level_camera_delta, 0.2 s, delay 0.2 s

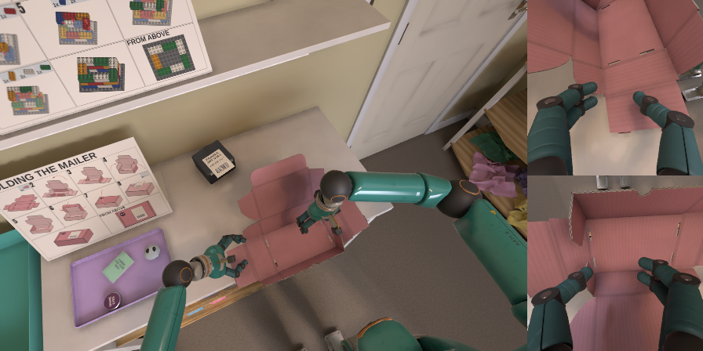R 153 779 275, -3 100 -2, -92 -4 -39, 64, tips 0 -41 145, 12 40 146, -12 40 146. L -80 842 200, 59 70 41, 20 36 -91, 50, tips 0 34 145, 12 -33 147, -12 -33 146. Base. Camera 891, -1 87 49, 100 1 0

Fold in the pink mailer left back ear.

R476583495502500496500t500501500i500500500m500500500 L462505535495465457499t500500500i500501500m500500500 B500500500
